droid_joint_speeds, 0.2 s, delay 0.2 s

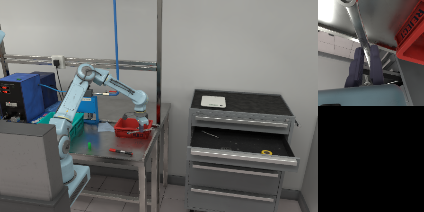R joints 2 46 -57 102 26 68 -38, 460 -319 182, 0 -1 -100, 84 55 0, 12. Torso joints 501. Base. Camera -1004 -676 899, 92 16 -35, 17 -99 1

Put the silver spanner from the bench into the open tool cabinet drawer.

[0.00, -0.01, 0.00, 0.01, 0.00, -0.01, 0.00, 1.00, 0.000, -0.003, -0.303, 0.00]
